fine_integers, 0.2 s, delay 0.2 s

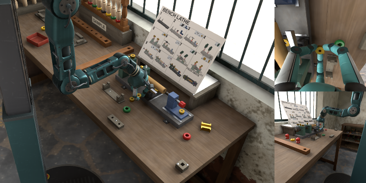R 425 84 73, 13 4 -99, -99 10 -13, 19, tips 0 -18 151, 15 9 151, -16 9 152. Base. Camera -12 -1047 1093, 27 72 -64, 95 -30 7
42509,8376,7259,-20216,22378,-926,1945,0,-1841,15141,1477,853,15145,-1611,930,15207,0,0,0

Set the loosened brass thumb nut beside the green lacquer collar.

41428,6449,2362,-20503,23802,19,489,0,619,13774,-1417,-844,12954,1480,-865,12915,-12,0,-1
